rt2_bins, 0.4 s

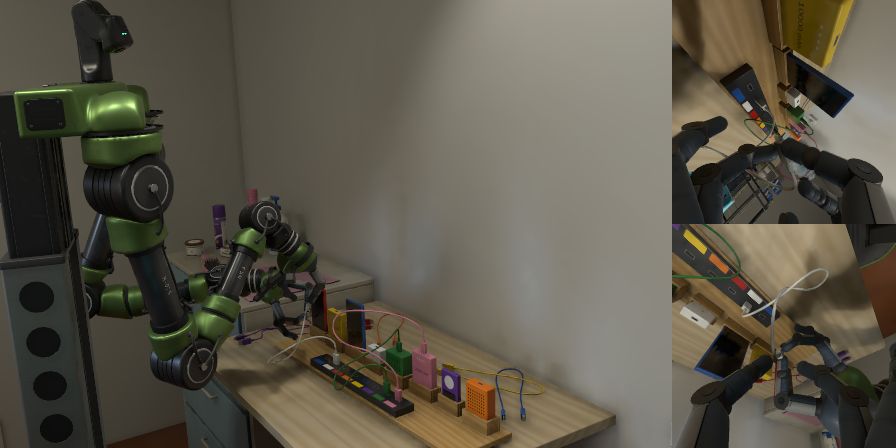R 424 47 200, 10 32 -94, -95 30 0, 66, tips 0 -21 145, 12 104 128, -12 21 147. L 447 83 145, 65 -54 -53, 68 11 72, 28, tips 0 6 127, 12 -66 140, -12 -13 133. Base. Camera 161 -1550 748, 21 95 -23, 97 -23 -5

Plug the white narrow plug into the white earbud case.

0 134 136 112 141 135 135 121 128 128 128 128 128 128 128 128 128 128 128 128 128 128 128 230 128 128 128 128 128 128 128 128 128 128 128 128
